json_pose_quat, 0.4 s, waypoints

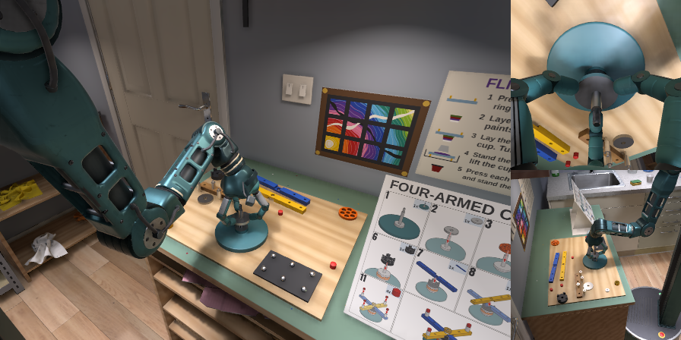R 420 126 64, -1 0 -100, -67 74 0, 45, tips 0 -30 137, 27 16 137, -27 15 137. Base. Camera 115 -361 547, 51 70 -50, 80 -59 -1
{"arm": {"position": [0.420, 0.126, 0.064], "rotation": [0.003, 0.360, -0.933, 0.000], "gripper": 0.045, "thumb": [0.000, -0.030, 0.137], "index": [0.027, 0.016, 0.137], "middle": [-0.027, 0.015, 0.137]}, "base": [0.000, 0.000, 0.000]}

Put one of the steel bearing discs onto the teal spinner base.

{"arm": {"position": [0.420, 0.126, 0.038], "rotation": [0.002, 0.360, -0.933, -0.001], "gripper": 0.030, "thumb": [0.000, -0.025, 0.134], "index": [0.021, 0.011, 0.133], "middle": [-0.021, 0.010, 0.133]}}
